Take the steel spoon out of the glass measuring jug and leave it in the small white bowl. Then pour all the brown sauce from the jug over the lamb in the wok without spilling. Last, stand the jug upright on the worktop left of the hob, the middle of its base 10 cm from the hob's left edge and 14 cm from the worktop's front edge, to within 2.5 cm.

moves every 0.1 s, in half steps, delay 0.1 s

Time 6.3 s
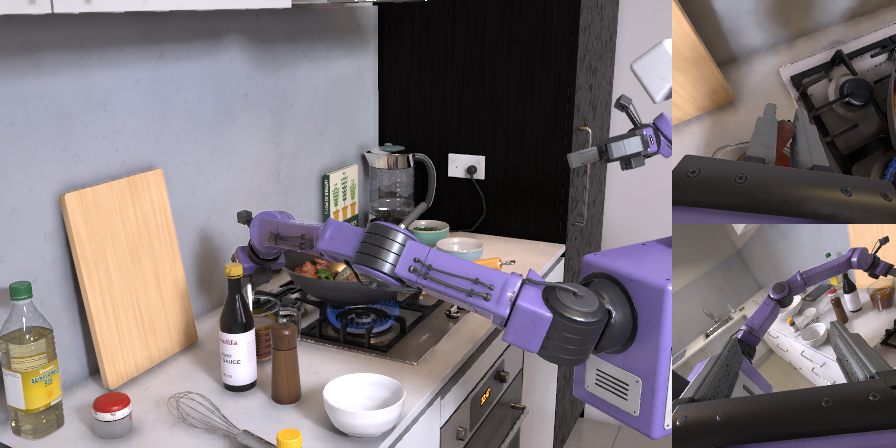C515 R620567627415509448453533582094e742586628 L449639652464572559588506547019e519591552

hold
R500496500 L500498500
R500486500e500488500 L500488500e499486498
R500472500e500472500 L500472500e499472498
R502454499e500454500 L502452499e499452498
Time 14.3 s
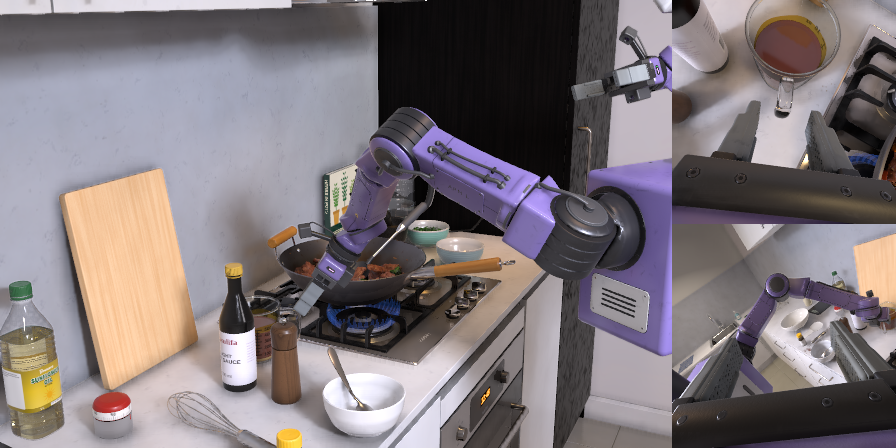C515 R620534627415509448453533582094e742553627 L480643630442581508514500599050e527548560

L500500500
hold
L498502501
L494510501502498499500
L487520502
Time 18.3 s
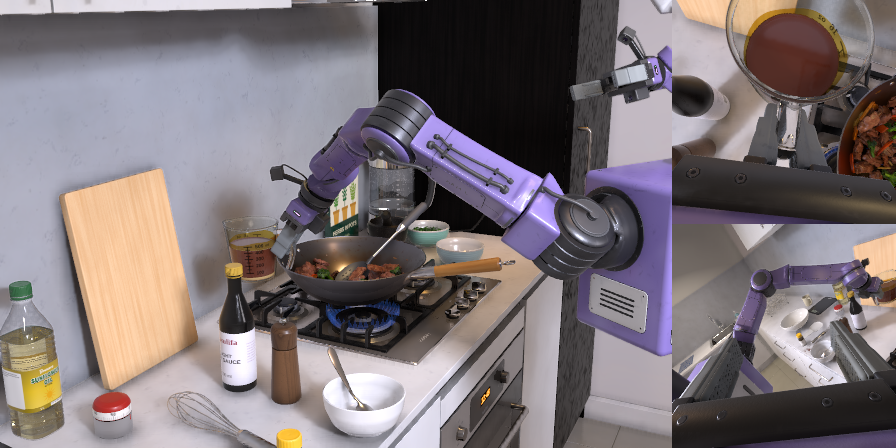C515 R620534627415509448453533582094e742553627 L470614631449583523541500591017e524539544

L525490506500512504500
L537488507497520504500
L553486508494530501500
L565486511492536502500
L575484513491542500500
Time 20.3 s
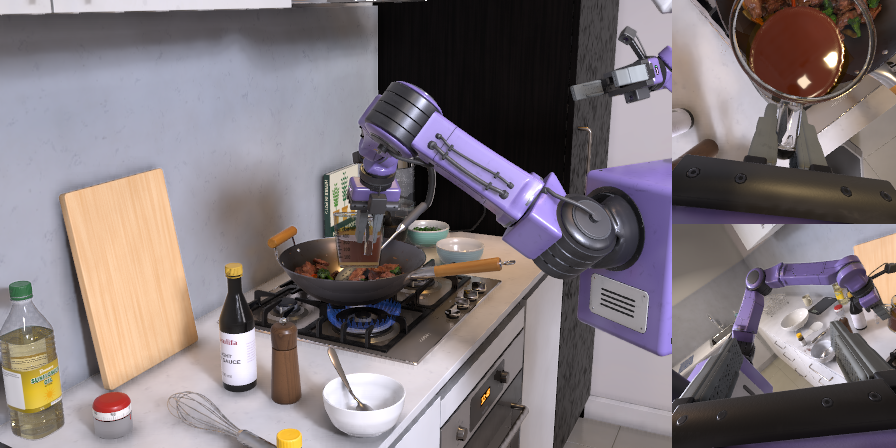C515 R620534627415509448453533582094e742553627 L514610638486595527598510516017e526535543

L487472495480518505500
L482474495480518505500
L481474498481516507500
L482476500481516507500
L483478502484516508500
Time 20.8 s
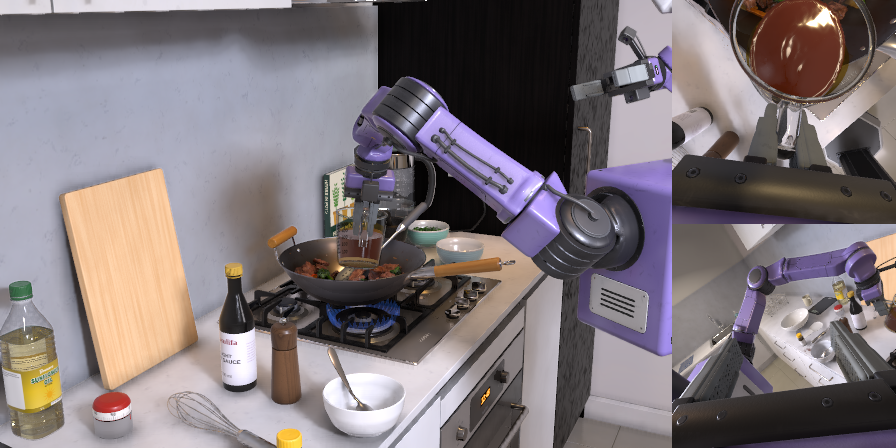C515 R620534627415509448453533582094e742553627 L511606638487598513599513501017e529534550

L483480502484516508500
L484480503486516507500
L484482503486516507500
L484484503486516507500
L485484505486516509500
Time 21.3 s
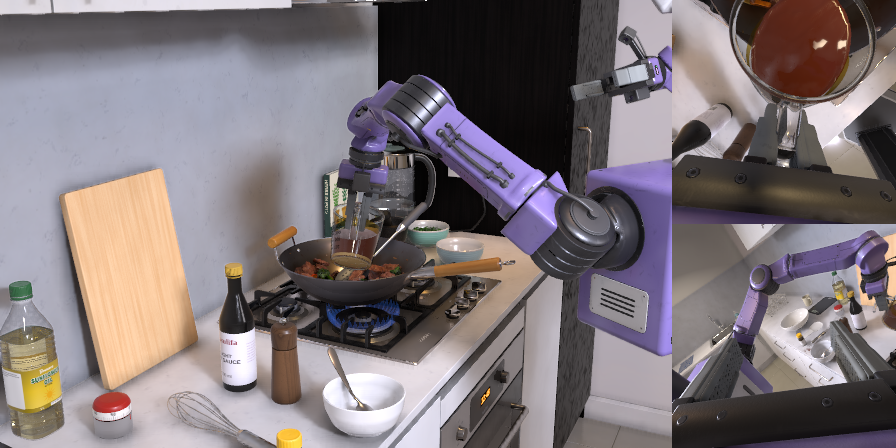C515 R620534627415509448453533582094e742553627 L507604639484599502598516488017e533535557

L487484506485516510500
L487486506485516510500
L488484508485516510500
L489486510486516509500
L489486510486516509500
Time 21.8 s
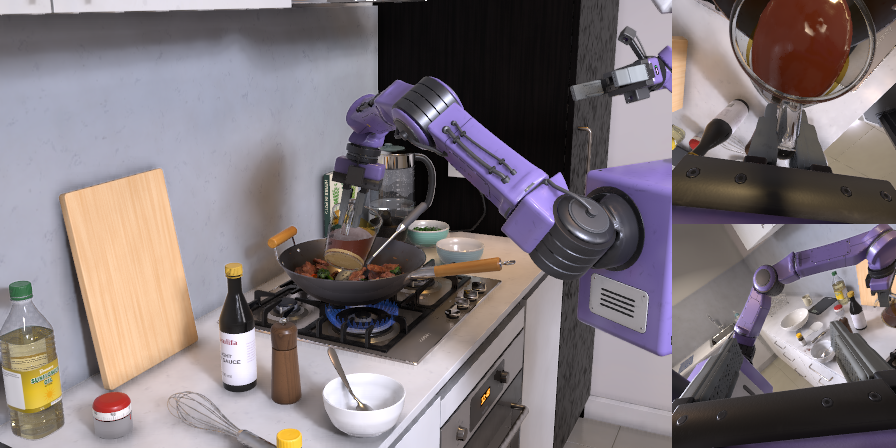C515 R620534627415509448453533582094e742553627 L504603640478597492595519476017e538537564

L489486510486516509500
L489488510486514511500
L490488512486514511500
L491490513486516511500
L494490514487516511500
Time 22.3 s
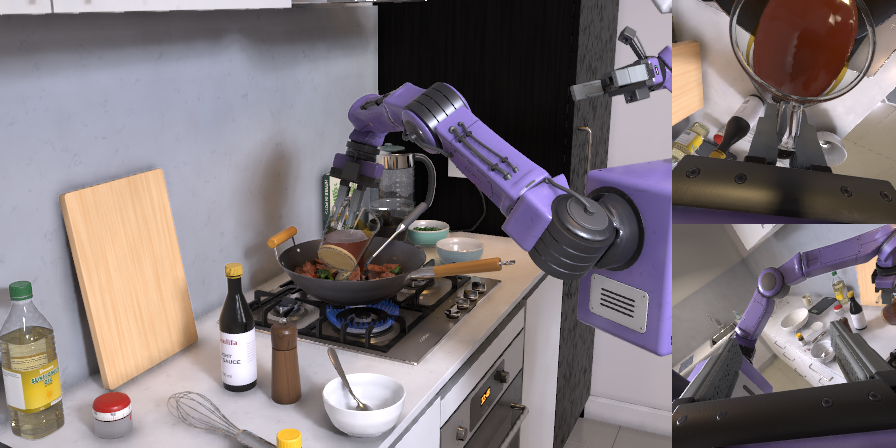C515 R620534627415509448453533582094e742553627 L501602642471594484591522464017e542540571

L494490514487516511500
L494490514486516513500
L494490514486516513500
L496492515486516513500
L496492515486516513500
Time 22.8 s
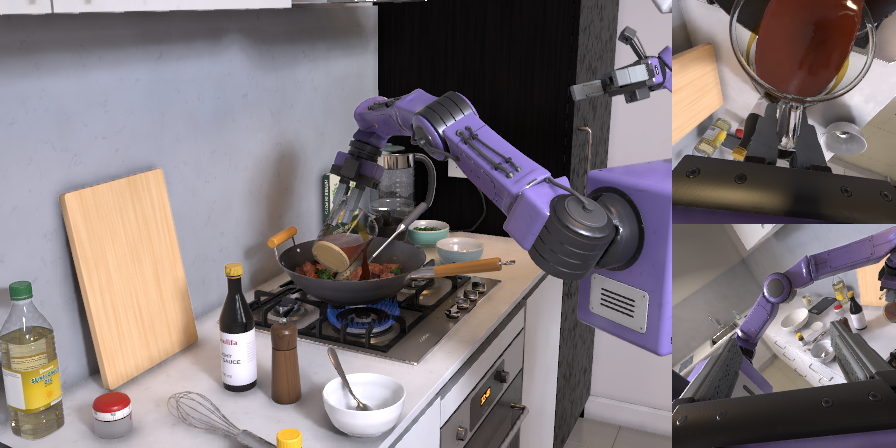C515 R620534627415509448453533582094e742553627 L500601645462590478585524452017e547545578

L498494514486516513500
L498494514486516513500
L498496514487516515500
L499494516487516515500
L502496517487516515500
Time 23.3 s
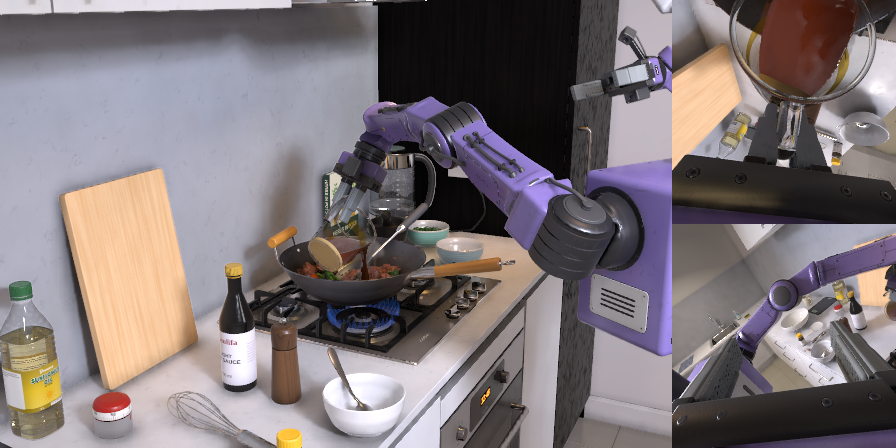C515 R620534627415509448453533582094e742553627 L499601647453584474578525442017e550549582

L502496517487516515500
L503496516487516515500
L503496516487516515500
L503494516488516517500
L506494517488516517500
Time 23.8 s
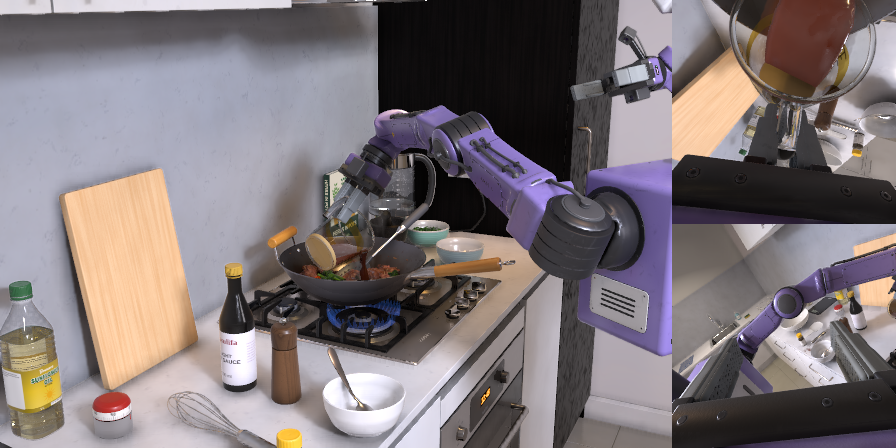C515 R620534627415509448453533582094e742553627 L499602651442576472567526431017e555554586

L505492515488516517500
L508490516490516516500
L507492514490514516500
L510492515489516519500
L510490515489516519500
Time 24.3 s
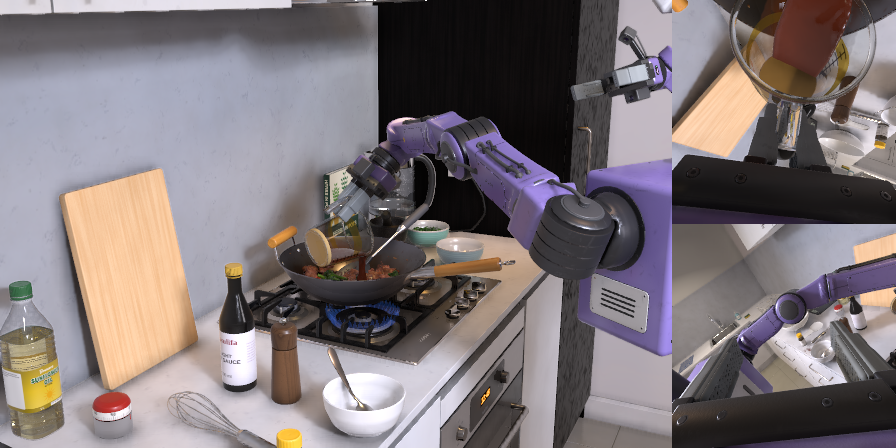C515 R620534627415509448453533582094e742553627 L499601654431568473557528423017e559555588

L511488517488516521500
L514488515488516521500
L514486515489518523500
L517486516489518523500
L519484515488518526500
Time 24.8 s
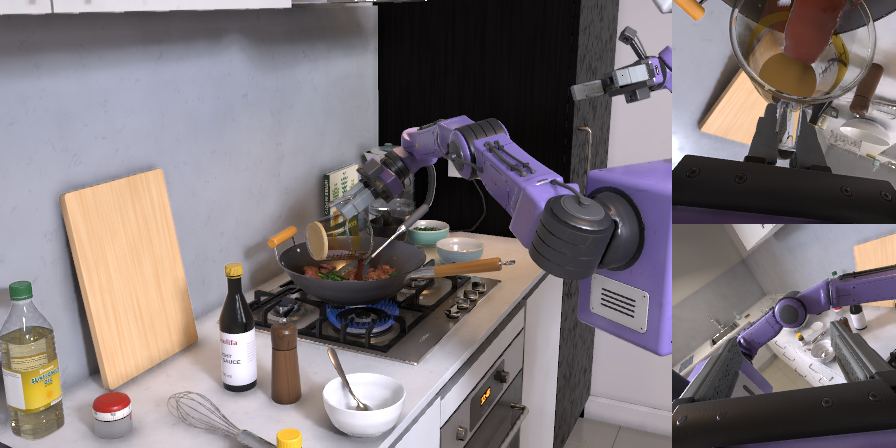C515 R620534627415509448453533582094e742553627 L501600658420555477544528415017e563555589

L519484515488518526500
L518484514491516522500
L514486511493512517500
L510490506494508512500
hold
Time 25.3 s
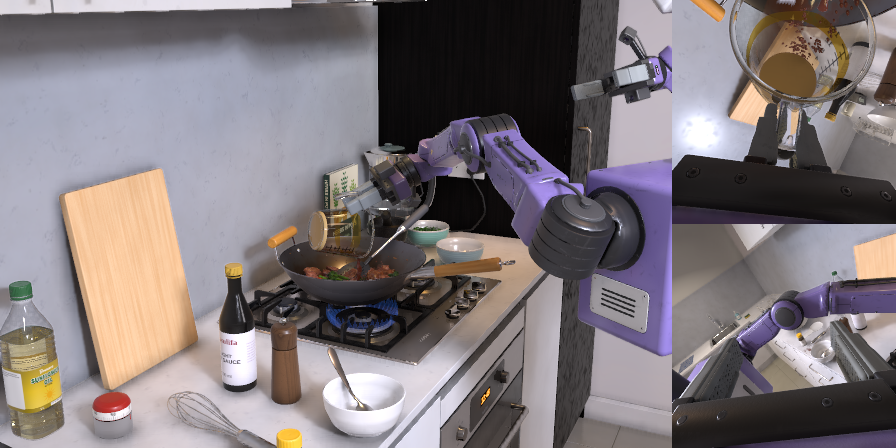C515 R620534627415509448453533582094e742553627 L504598660411543482532528409017e566553590

hold
hold
hold
hold
L504494498
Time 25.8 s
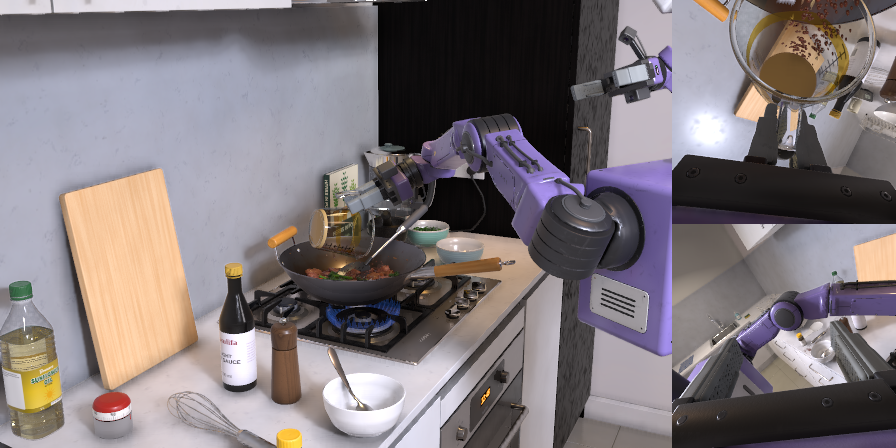C515 R620534627415509448453533582094e742553627 L504598661410541483529527408017e567553590

hold
L503494496
hold
L501494497502500504500
hold
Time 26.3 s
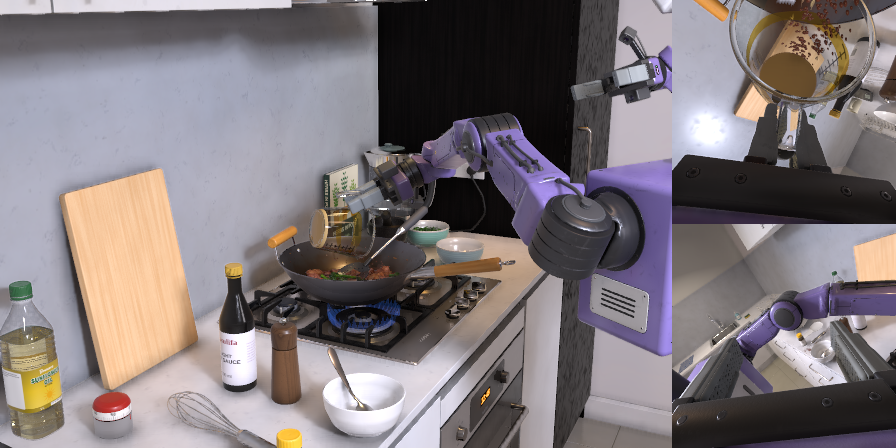C515 R620534627415509448453533582094e742553627 L505598661410541483529527408017e567553590

L502494499
hold
hold
hold
hold
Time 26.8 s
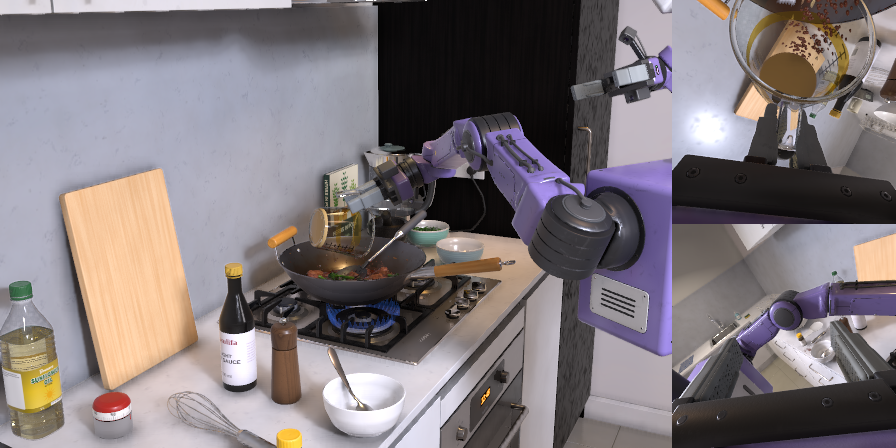C515 R620534627415509448453533582094e742553627 L504597661410540484529528408017e567553590

hold
hold
hold
hold
hold
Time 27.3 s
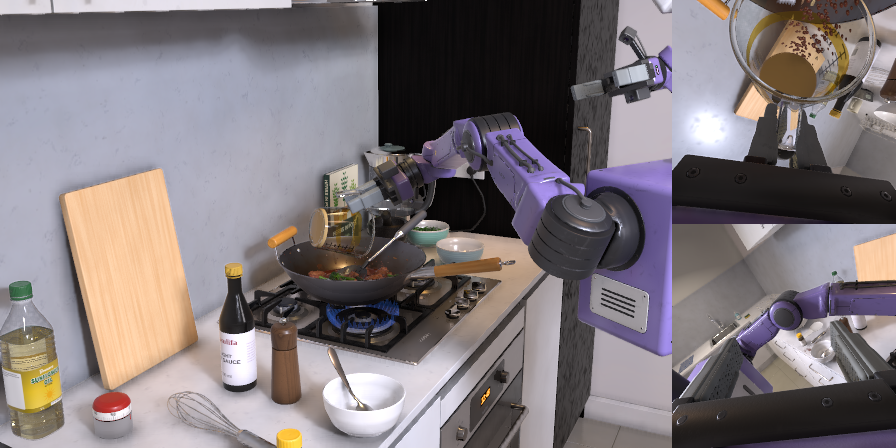C515 R620534627415509448453533582094e742553627 L504597661410540484529528408017e567553590

hold
hold
hold
hold
hold
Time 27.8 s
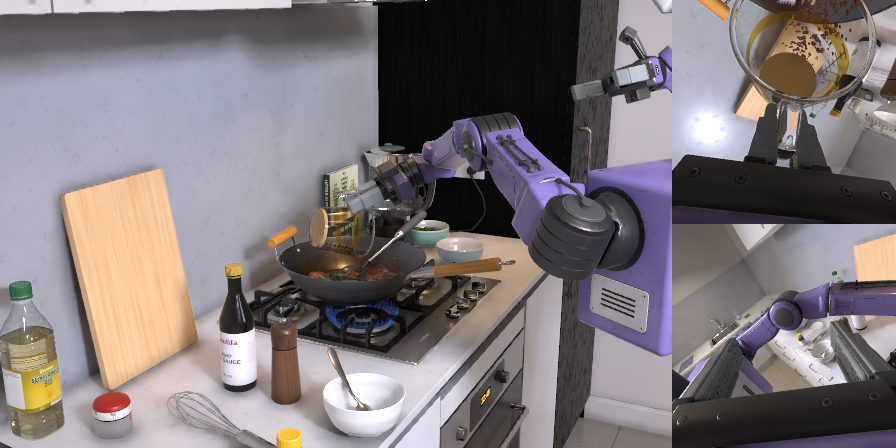C515 R620534627415509448453533582094e742553627 L504597661410540484529528408017e567553590

hold
hold
hold
hold
hold
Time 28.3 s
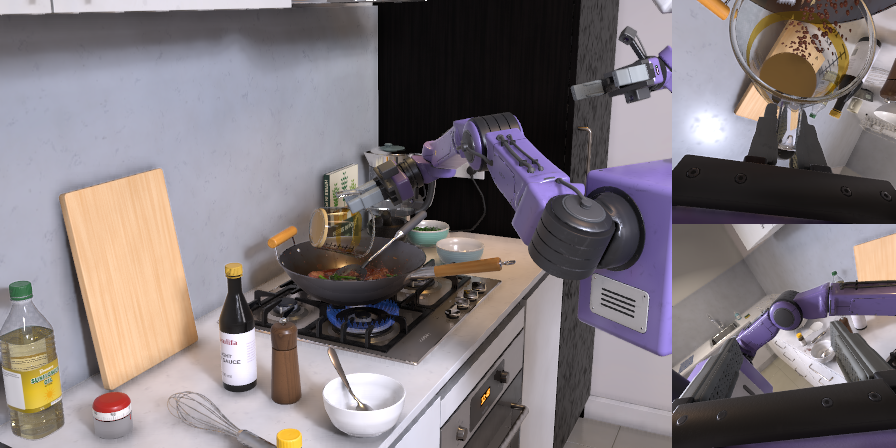C515 R620534627415509448453533582094e742553627 L504597661410540484529528408017e567553590

hold
hold
hold
hold
hold
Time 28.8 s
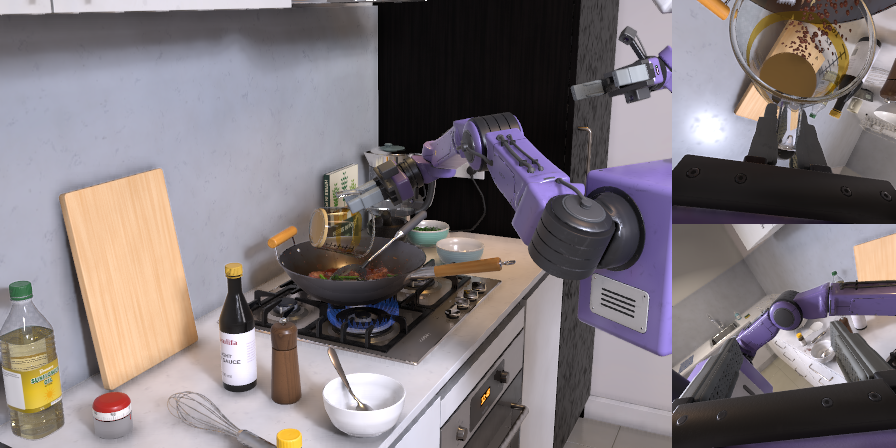C515 R620534627415509448453533582094e742553627 L504597661410540484529528408017e567553590

hold
hold
hold
hold
hold
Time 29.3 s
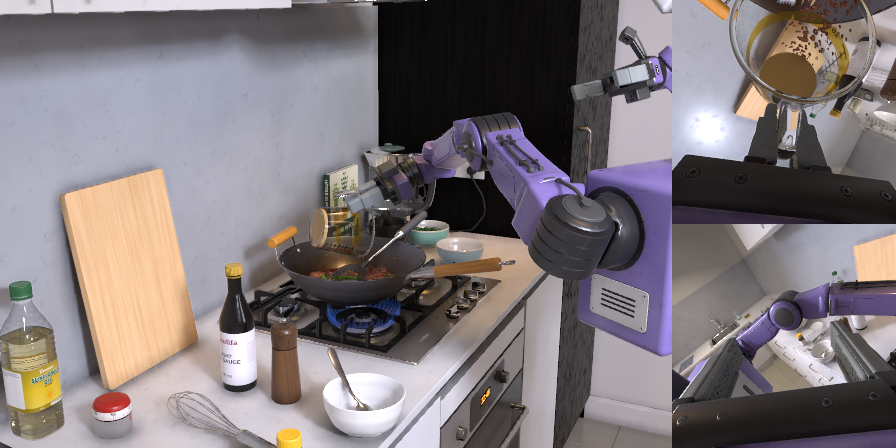C515 R620534627415509448453533582094e742553627 L504597661410540484529528408017e567553590

hold
hold
hold
hold
hold
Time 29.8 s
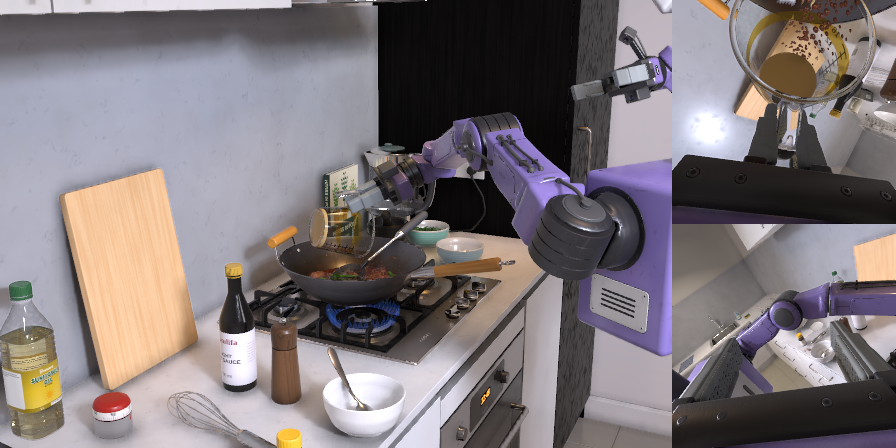C515 R620534627415509448453533582094e742553627 L504597661410540484529528408017e567553590

hold
hold
hold
hold
hold
